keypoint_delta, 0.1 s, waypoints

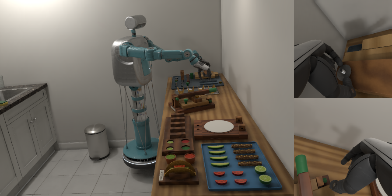R 369 511 1866, 9 99 14, 84 1 -55, 28, tips 14 17 124, 15 77 125, 6 43 74. L 564 669 2771, 9 99 -8, -86 4 -51, 19, tips 17 -23 106, 17 -70 108, 6 -44 65. Base. Camera 734, -3 31 95, 99 11 0

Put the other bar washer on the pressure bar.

R500500500504500497496500502t500500500m500500500 L500500500492501495508500505t499505500i499493499m500500506 B500501500
